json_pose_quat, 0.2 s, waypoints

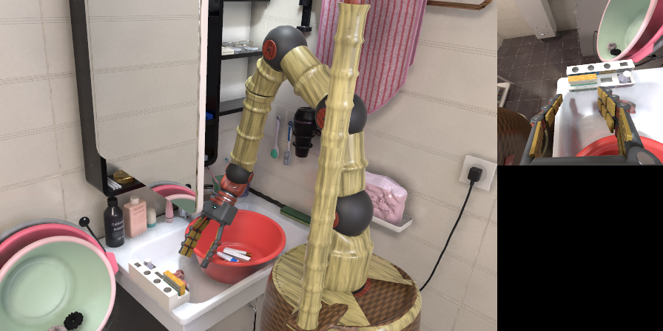R 410 141 196, -5 63 -78, 100 -2 -8, 76. Camera -426 836 971, 63 -67 -40, -71 -70 6
{"arm": {"position": [0.410, 0.141, 0.196], "rotation": [0.260, -0.684, -0.649, -0.211], "gripper": 0.076}}

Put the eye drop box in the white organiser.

{"arm": {"position": [0.406, 0.086, 0.204], "rotation": [0.248, -0.717, -0.640, -0.122], "gripper": 0.042}}
